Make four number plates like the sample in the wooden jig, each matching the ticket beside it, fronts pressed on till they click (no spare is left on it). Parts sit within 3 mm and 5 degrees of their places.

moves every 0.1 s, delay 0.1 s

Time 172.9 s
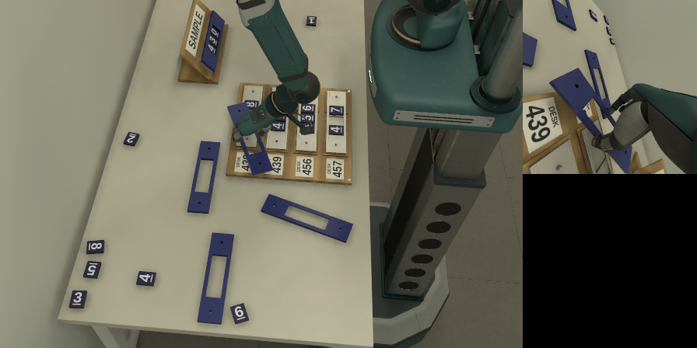C554 R499784487488593534405499469033t516513625i515577625m506545563e500650483

R536506552499522499500
R533508547499521499500
R525512538499517500500
R517513526500512500500
R509509515500506500500
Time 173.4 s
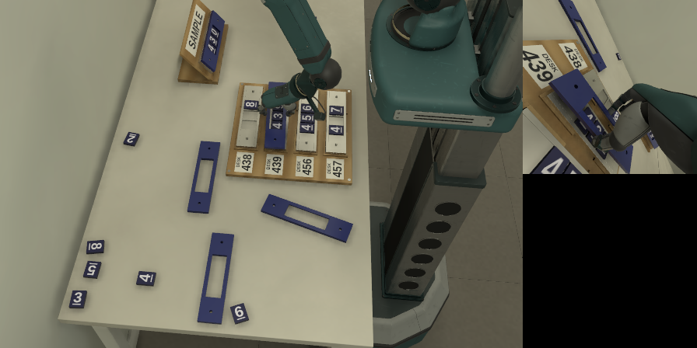C554 R516788510501595532400500504033t516513625i515577625m506545563e507657511

hold
hold
R501500501500500500500
hold
hold
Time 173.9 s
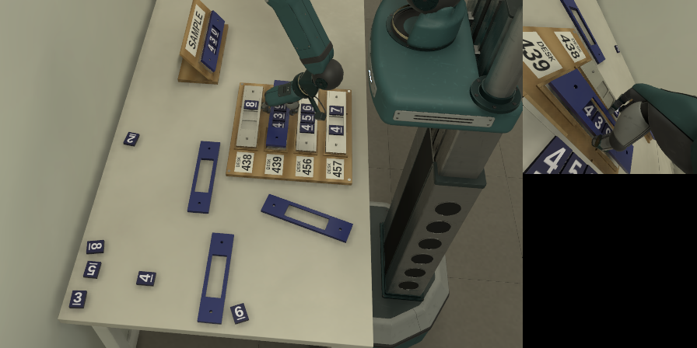C554 R517790512502595532400500508033t516513625i515577625m506545563e509660515

R499500499501498500500
R498500498502497500500
R499501499
hold
R500501500
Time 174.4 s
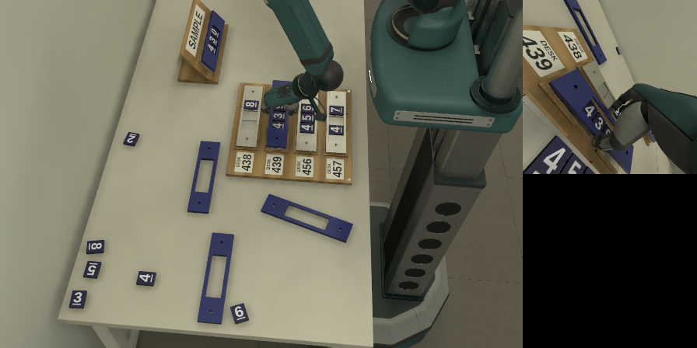C554 R517790512502594534400500505033t516513625i515577625m506545563e509661515

R500501500
R500505500
R500507500
R500505500
Rt499508499
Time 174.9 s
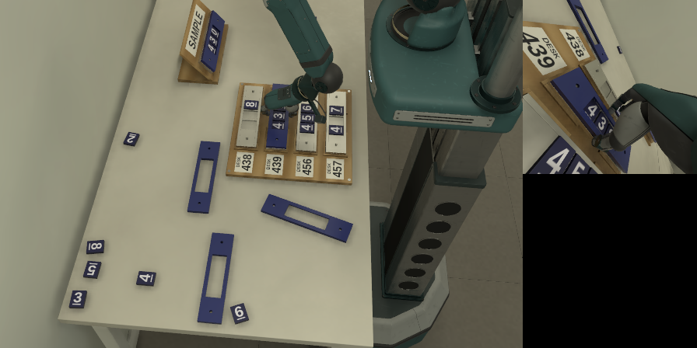C554 R517792512502594534400500505033t516513625i515577625m506545563e509663515

hold
R500500500
Rt500506500i501495500
Rt500502500i500498500
R500499500t500499500i500501500
